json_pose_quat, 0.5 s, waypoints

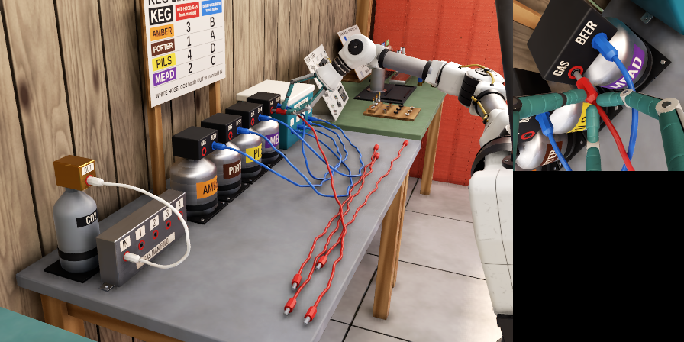R 786 -500 185, 67 21 -71, -67 -22 -71, 12, tips 0 -23 200, 7 0 197, -7 -4 195. Base. Camera 35 956 643, 48 -80 -37, -86 -52 0
{"arm": {"position": [0.786, -0.500, 0.185], "rotation": [0.308, -0.746, 0.545, -0.225], "gripper": 0.012, "thumb": [0.000, -0.023, 0.200], "index": [0.007, 0.000, 0.197], "middle": [-0.007, -0.004, 0.195]}, "base": [0.000, 0.000, 0.000]}

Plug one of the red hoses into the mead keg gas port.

{"arm": {"position": [0.810, -0.498, 0.188], "rotation": [0.374, -0.684, 0.548, -0.303], "gripper": 0.017, "thumb": [0.000, -0.022, 0.199], "index": [-0.013, -0.007, 0.187], "middle": [0.007, -0.004, 0.190]}}
